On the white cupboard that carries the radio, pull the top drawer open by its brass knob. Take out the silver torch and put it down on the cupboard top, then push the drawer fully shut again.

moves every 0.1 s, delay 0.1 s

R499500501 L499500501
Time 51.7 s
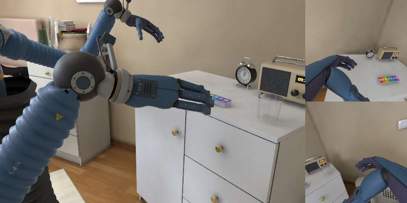C520 R513552394542552574590488458116t515473639i523611642m506611642r489611637e391621343 L500538580550567445430494429116t515527639i523389642m506389642r489389637e389587652

R500504505500501500500t500503501i500496500m500496500r500496500
R503510511501502500500t500506502i500493500m500493500r500493500
R507519521501504500500t500509502i500490500m500490500r500490500 L498501500
R511528531502506500500t500510501i500490500m500489500r500489500
R513534537502507500500t500509503i500489500m500489500r500489500
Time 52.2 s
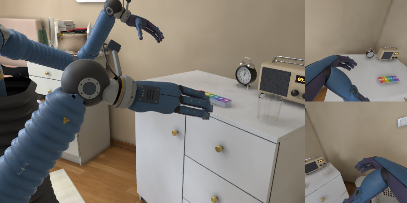C520 R515556399544551574589489455110t515479641i523604642m506604642r489605637e391624345 L500538580550567445430494429116t515527639i523389642m506389642r489389637e389587652

R515537540502507500500t500509501i500489500m500489500r500489500
R515537541503508500500t500512501i500489500m500489500r500490500 L499500501
R515538541503508500500t500512500i500490500m500489500r500489500
R515538541503508500500t500505499i500490500m500489500r500489500
R515538541502508500500t500503500i500489500m500489500r500489500
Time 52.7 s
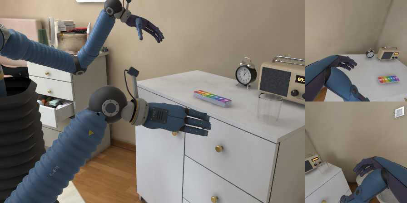C520 R525577421554548569581492442072t515497643i523585642m506584642r490585637e392637363 L500538580550567445430494429116t515527639i523389642m506389642r489389637e389587651

R515538541502508500500t500504498i500490500m500494500r500495500
R515539541503508500500t500507499i500495500m500495500r500495500
R515538541503508500500t500506501i500497500m500496500r500496500
R515538541503508500500t500507501m500497500
R515538541502507500500t500504500e497517556
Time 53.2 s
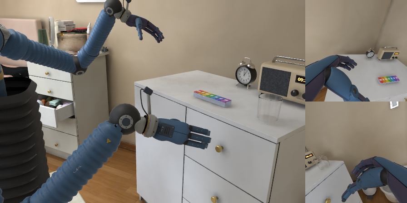C520 R534596442564545563572495431056t515502643i523574642m506574642r490575637e392652391 L500538580550567445430494429116t515527639i523389642m506389642r489389637e389587651

R516539541502507500500t500504500e496514556
R516538540503508500500t500501500e500508542
R516538541503508501500t500505501i500496499m500498499e506502519
R519536538502507500500t500502500i500499500m500499500e513497507
R523532534501505500500t500504501i500498500m500499500e520494503
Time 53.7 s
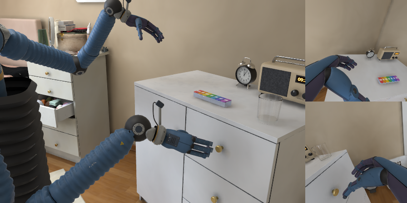C520 R544616464571543556562499422048t515509644i523571642m506572642r490574637e391658413 L500538580550567445430494429116t515527639i523389642m506389642r489389637e389587652

R522525527501503500500t499500500i500502501m500501501e519495508
R518517518m500501500e515497512
R511509509e509499510
R504503503e506499505
R500501500e503499501
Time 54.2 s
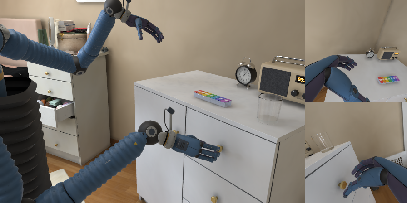C520 R553626474573542553559500419048t514510644i523573643m506573642r490574637e398656418 L500538580550567445430494429116t515527639i523389642m506389642r489389637e389587651

Re502499501
hold
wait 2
R499500498
hold
R499501498
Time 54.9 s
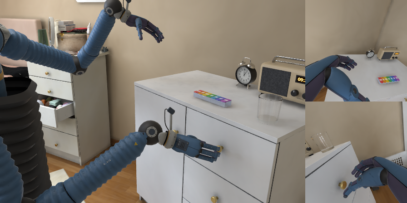C520 R553626474573542553559500419048t514510644i523573643m506573642r490574637e398656418 L500538580550567445430494429116t515527639i523389642m506389642r489389637e389587652

hold
hold
R500501501
R506504505e507498503
R512508509e515494497
R518513513e522491494
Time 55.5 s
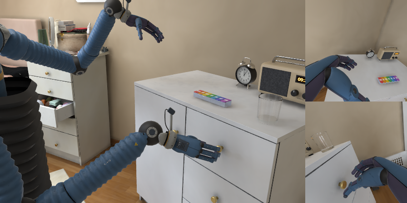C520 R554626475573542553559500419048t514510644i523573643m506573642r490574637e399656418 L499538580550567445430494429116t515527639i523389642m506389642r489389637e389587652

R521514515t500501500i500497500m500499500r500498500e522492502
R519514514t500504500i500494499m500495500r500495500e517495510
R515509511r500495500e512497512
R507506506t500504500i500494500m500495500r500495500e507498508
R502502502t500505500i500496500m500495500r500495500e504499504
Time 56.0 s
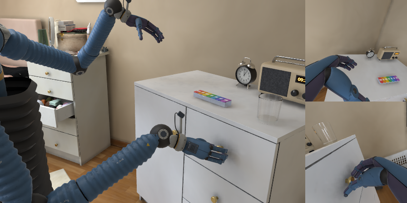C520 R564633482573542553559499419040t515513644i523567642m506569642r490570637e407653419 L500538580550567445430494429116t515527639i523389642m506389642r489389637e389587652

Rt500505500i500496500m500495500r500495500e502499501
Rt501500500i500495500m500495500r500495500
Rt500498500i500495500m500495500r500495500
Ri500495500m500495500r500495500
Ri500495500m500495500r500495500
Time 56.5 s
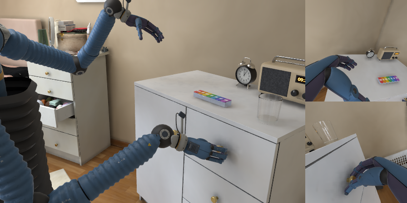C520 R564633482573542553559500419030t515515644i523560642m506562642r490562637e408653420 L499538580550567445430494429116t515527639i523389642m506389642r489389637e389587652

Ri500495500m500495500r500495500
Ri500499500m500495500r500495500
Rt501511501i499495498m500498499r500495500
Rt501523501i498490495m500496497r500497500
Rt502532499i497485493m500493496
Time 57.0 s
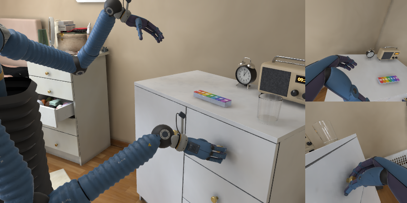C520 R564633482573542553559500419027t515514644i523557643m506557643r490555638e408653420 L500538580550567445430494429116t515527639i523389642m506389642r489389637e389587652

Rm500492496
R498500497t502528498i497483493m500489495r500498500 L500501494t500497501i500504500m500503500r500503500
R496500495t502526498i498482493 L502502486501501500500t500494502i500507500m500507500r500507500
R494500493 L506504474502501501500t500491502i500510500m500510500r500510500
R492500492 L509506462503501502500t500490501i500510500m500511500r500511500
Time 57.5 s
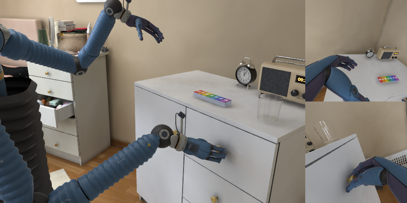C520 R564633482573542553559499419019t513523645i523556642m506557642r490551638e407653420 L500538578549567445430494429116t515524640i523393642m506392642r489392637e390587650

R489500490 L511508454504502503500t500491503i500511500m500511500r500511500
R485500488 L512510449505502503500t500492501i500511500m500511500r500511500e535495474
R480499484e486503483 L513511447505502502500t500489500i500511500m500511500r500510500e534494472
R475499480e481503478 L513512447505503502500t500488500i500510500m500511500r500510500e534495470
R470500476e476504475 L514513448504503503500t500495499i500510500m500511500r500511500e533496468
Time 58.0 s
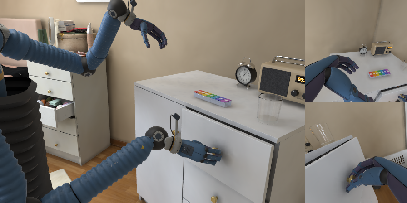C520 R557633478573542553559500419019t514523645i524556643m506557642r490551637e402655416 L506543555545573449428496431083t515508643i523410642m506410642r490409637e406586638

R466500474e472504473 L514514449504502503500t500496500i500510500m500506500r500510500e532496467
R464500472t504526498e469503472 L515515449504502503500t500496498i500505500m500505500r500505500e530496466
R464500472e468502472 L515515449505502502500t500493499i500504500m500504500r500503500e528496465
R464500472e468500472 L515516450505502502500e526496465
R465500472e468499472 L515517451505503503500t500495501e525496464
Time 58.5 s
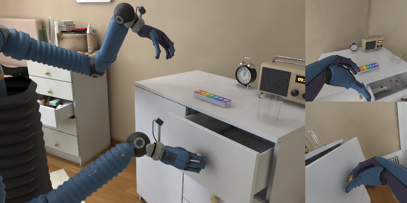C520 R541633466573542553559500419020t515522645i524556643m506557642r490551637e386657403 L514551529538579453425497434063t515500643i523422642m506422642r490421637e422584621

R464500472e467497472 L515518452504503503500t500495501r500501500e523496464
R464500472e466496472 L516519451504502502500t500497501i500502500m500501500e522486471
R465500472e466494473 L516519452504502502500t500492501i500505499m500503499e523467482
R466500473e466493474 L516519453504502502500t500499500i500499500m500499500e522463482
R470499476e470492477 L516521454504502502500i500498500m500499500e520477471
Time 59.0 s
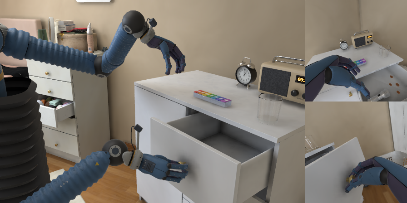C520 R523633453573542553559500419020t515521645i524556643m506557642r490551637e368656390 L522561503532585458422499437054t515494644i523426642m506425642r490423637e435576605

R474500479e475493480 L517523454504502503500e518492462
R480500483e481494484 L517522456504502503500e516496459
R486499487e487495488 L516521460504502502500e513497461
R491499492e493496493 L513517467503502501500e510497468
Rt504527499m499491496e498498496 L509512476502501501500
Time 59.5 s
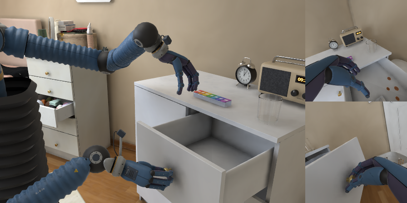C520 R511633444573542553559500419020t515521645i524556643m506557642r490551637e355653381 L530571481526589464420499440055t515494644i523424642m506424642r490423637e444570587

L505507487
L501503495
hold
Ri496482491
hold
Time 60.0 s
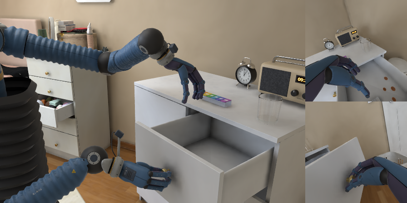C520 R510633443573542553559500419017t515523646i524555643m505556642r490551637e353653381 L534576472525591466419499441055t515494644i523424642m506424642r490423637e446569580

hold
R499499498
hold
L498500502
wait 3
L496508502501501502500
R500499498 L492519503501501505500
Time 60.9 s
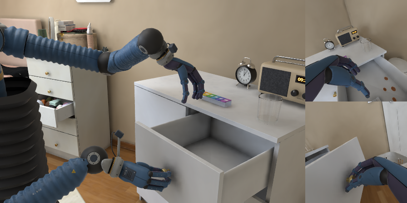C520 R510633443573542553559500419017t515523646i524555642m505555642r490551637e353653381 L534576473525591466419500441055t515494644i523424642m506424642r490423637e446569580

L488533505502501509500
Rm501493497 L486543506502501512500e495516500
L484550507503501514500e494518500
L483552508503501515500e493520499
L485554507502500513500e491522498
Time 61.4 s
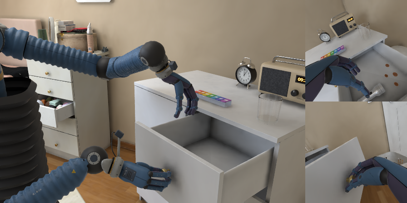C520 R510633443573542553559500419017t515523646i524555642m506555642r490551637e353653380 L527594475508595469419488442055t515494644i523424642m506424642r490423637e443577581

L488554506502500510500e491522498
L491553504501501507500e491522498
L494551502501501505500e491521498
L497538501e493515497
L498526501e495510498
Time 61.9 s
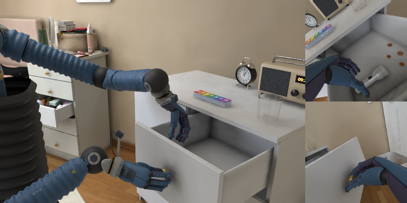C520 R510634443573542553559500419017t515522646i524555642m506555642r490551637e353653380 L521620478492596471422476442055t515494644i523424642m506424642r490423637e438589580

L499512501
hold
Rt503526498m500494498
hold
L499500500
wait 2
L499500499
hold
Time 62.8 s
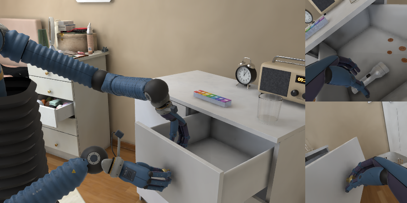C520 R510633443573542553559500419018t515522646i524555642m506555642r490551637e353652381 L521629478491596472422476442055t515494644i523424642m506424642r490423637e437592580

hold
hold
L499509500
L500518499
L500526499
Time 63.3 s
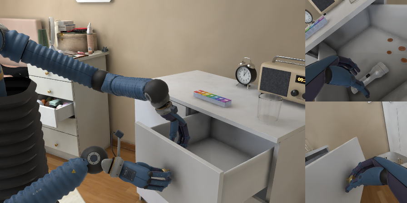C520 R510633443573542553559500419018t515522646i524555642m506555642r490551637e353652381 L521630477491596472422476442055t515494644i523424642m506424642r490423637e437592580

L500527500t500499500i500501500m500501500r500502500
L499526500t500496500i500505500m500505500r500505500e496508498
L500520499r500505500
L500511500t500495500i500505500m500505500r500505500
Lt500495500i500505500m500505500r500505500
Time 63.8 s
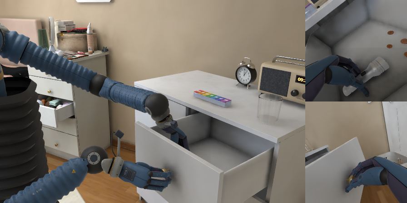C520 R510633443573542553559500419018t515522646i524555642m506555642r490551637e353652381 L521643477491596472422476442048t515491644i523428642m506428642r490427637e434597578

Lt500495500m500505500r500505500
Lt500495500i500505500m500505500r500505500
Lt499495500i500505500m500505500r500505500
Lt499495500m500505500r500505500
Lt499500500i500505500m500501500r500505500
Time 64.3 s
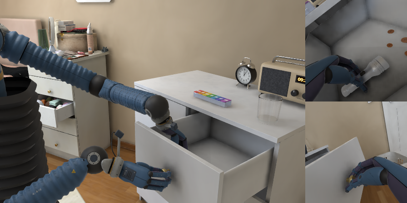C520 R510633443573542553559500419018t515522646i524555642m506555642r490551637e353652381 L521644477491596472422476442033t515482644i523435642m506435642r490434638e434598578

Rt505525498i496483493 Lt501488501i499505499m500502499r500502499
Lt501475500i499511496m500505498r500503499
Lt502463498i498515494m500508497r500504498
Lt502466497i498516493
Li498518493m500510496r500506498
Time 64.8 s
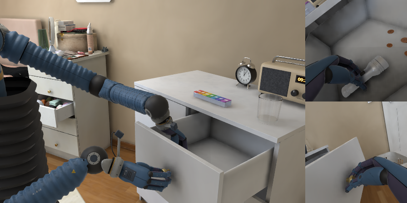C520 R510633443573542553559500419018t515522646i524555643m506555642r490551637e353652381 L521644477491596472422476442027t515478645i523436642m506436642r489436638e434598578

hold
L499496501
L499487501
L500473500
L500460500e510482501
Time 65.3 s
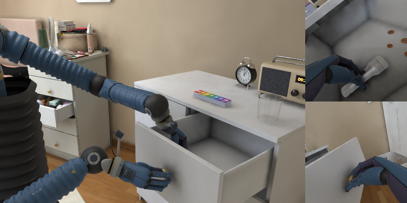C520 R510633443573542553559500419018t516522645i524555643m506555643r490551637e353652381 L521642477491596472422476442026t515477645i523436642m506436642r489436638e434597578

L500450500e512477502
L499445501e512475501
L499443501e512475500
L499443500e513471500
L499445501e516458505
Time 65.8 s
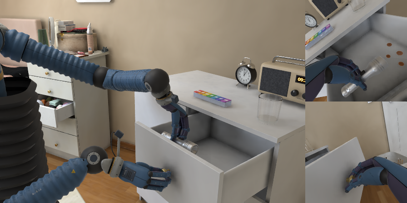C520 R510633443573542553559500419019t516521645i524555643m506556643r490551637e353652381 L521620477491596472422476442026t515477645i523436642m506436642r489436638e440586579

Rt503526498m500494497 L500443503500500499500e517444511
L499446508501500498500e515440516
L499451514503500496500e511439519
L499461517504500495500e505453519
L500471515503500496500e501471513
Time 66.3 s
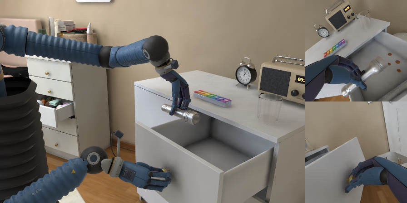C520 R510633443573542553559500419020t515521645i524555643m506556643r490551637e353653380 L522589480495596474421480442026t515477645i523436642m506436642r489436638e447560586

L499485510502500498500
hold
hold
hold
L500498510500500498500
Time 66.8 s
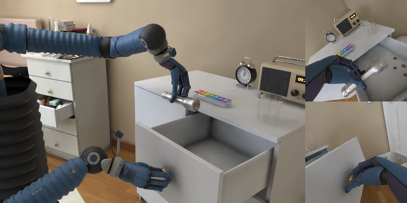C520 R510633443573542553559500419020t515521645i524555643m506556643r490551637e353652380 L522581484498597478421485441026t515477645i523436642m506436642r489436638e447552590

L500498522501500497500
L501497537502500496500
L502497547503500495500e488495535
L503496554504500495500e484493541
L502496556504500494500e482493541
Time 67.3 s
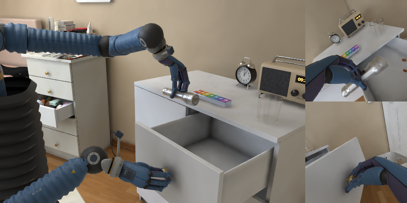C520 R510633443573542553559500419020t515521645i524555643m506556643r490551637e353652380 L523580498504598481420491440026t515477645i523436642m506436642r489436638e443551601

L503495556504500494500e480494541
L502497557504500494500e479496539
L503497557504500494500e477496539
L502496557505500494500e476495538
L503496557504500494500e475495536
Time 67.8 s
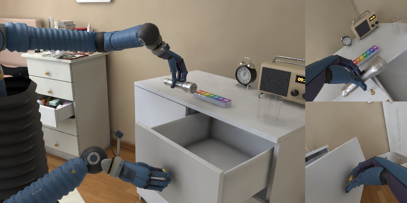C520 R510633443573542553559500419020t515521645i524555643m506556643r490551637e353652380 L526579528514598488420504440026t515477645i523436642m506436642r489436638e432549623

L503497557504500495500e474497534
L503497557504500495500e473497533
L502500556504500494500e472498532
L502505554504499494500e472501529
L502510552503499495500e473504526
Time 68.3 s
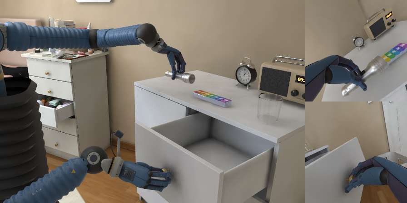C520 R510633443573542553559500419020t515521645i524555643m506556643r490551637e353653380 L528577558523597496421517441026t515477645i523436642m506436642r489436638e418547641

L502518547502500496500e475507522
L502525543502500497500
L502528535
L501530526501500499500
L500526514
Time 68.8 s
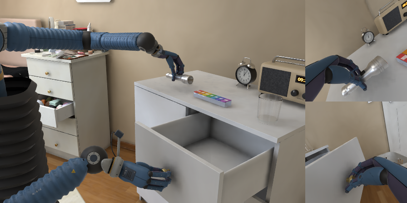C520 R510633443573542553559500419020t515521645i524555643m506556643r490551637e353652380 L530587582529596500422524442026t515477645i523436642m506436642r489436638e405551653

L500518506t501476498i498514495m500507497r501504499e497505501
L499510500t500492500i499505499m500503499r500501500
Ri495482491 L499504499t500501500i500499500m500499500r500499500
hold
Li500499500m500499500r500499500
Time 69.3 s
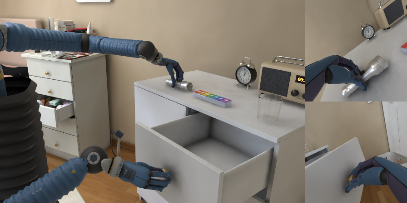C520 R510633443573542553559500419020t515521645i524555643m506556643r490551637e353652380 L531595586530595501422525442029t515479645i523435643m506435642r489435638e403554654

Ri497482492 Lt500500501m500499500r500499500
Lt500502500i500497500m500497500r500497500
Lt500504500i500496499m500497499r500497500
Lm500498500
Lt500504500i500499500
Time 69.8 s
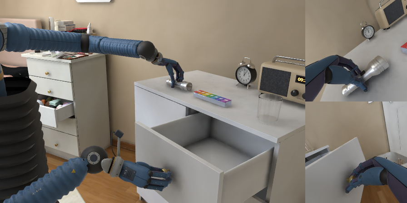C520 R510633443573542553559500419020t514521645i522556643m506557643r490551637e353652380 L531596586530595501422525442034t515480645i523431642m506432642r489432638e403555654

hold
R501500499 L499500499t499508499i500499500m500498500r500497500
R506500503 L496493499t499514498i500496500m500495500r500494499
R514501508 L493482498t499519497i500492500m500492500r500491499
R524501516e531506515 L488468497t500515497i500490500m500490500r500490500
R532501522e540507520 L484458494i500489500m500489500r500489500e498480505
